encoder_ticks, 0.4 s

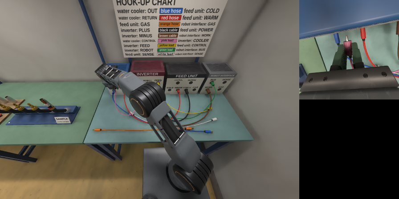R joints -43 44 61 -19 59 52, 559 392 143, 40 0 -92, -2 -100 -1, 16. Torso joints 405. Base. Camera 17 164 628, 65 -2 -76, -3 -100 0
1560,2549,2744,1833,2715,2640,16,405,0,0,2048

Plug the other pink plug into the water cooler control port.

1569,2578,2697,1838,2728,2623,0,405,0,0,2048
